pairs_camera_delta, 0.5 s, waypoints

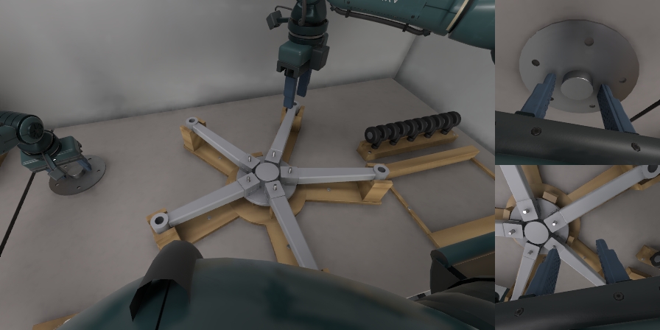R 107 -154 518, 1 66 75, 61 -60 52, 48. L -490 15 657, -12 44 89, -90 33 -28, 56. Base. Head -15 49. Camera 527, 0 -65 -76

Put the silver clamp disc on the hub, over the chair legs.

R: position x=+0 y=+0 z=+0 | L: grip=-28 | base forward=+0 left=+0 turn_left=+0.0 | head pan=+0.2 tilt=-0.1
